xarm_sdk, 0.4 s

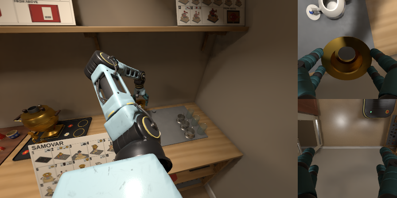R 331 -477 1267, 0 0 -100, 0 100 0, 112, tips 19 -66 131, 19 66 131, -19 66 131, -19 -66 131. L 133 700 1043, 0 0 -100, -94 34 0, 81, tips 19 47 131, 19 -50 131, -19 -50 131, -19 46 132. Base. Head 78 36. Camera 70 87 1517, 17 79 -59, 98 -21 0
right.set_servo_cartesian([331.0, -477.1, 1267.3, 180.0, -0.1, 179.9])
right.set_gripper_position(850)
right.move_thumb(18.6, -65.9, 131.2)
right.move_index(18.6, 65.7, 131.2)
right.move_middle(-18.6, 65.7, 131.2)
right.move_ring(-18.6, -65.7, 131.2)
left.set_servo_cartesian([132.5, 700.2, 1042.6, -179.9, 0.1, -110.1])
left.set_gripper_position(614)
left.move_thumb(19.0, 47.3, 131.2)
left.move_index(18.6, -49.5, 131.4)
left.move_middle(-18.6, -50.0, 131.4)
left.move_ring(-18.6, 46.3, 131.5)
base.move(0.0, 0.0, 0.0)
head.move(78.0, 35.8)

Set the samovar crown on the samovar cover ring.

right.set_servo_cartesian([331.1, -476.9, 1267.4, 180.0, -0.1, 179.9])
left.set_servo_cartesian([132.5, 700.2, 1042.9, -179.9, 0.1, -110.1])
left.set_gripper_position(502)
left.move_thumb(19.0, 36.4, 131.5)
left.move_index(18.6, -33.0, 132.1)
left.move_middle(-18.6, -34.1, 132.2)
left.move_ring(-18.6, 33.2, 131.9)
base.move(-36.2, -1.0, 0.0)
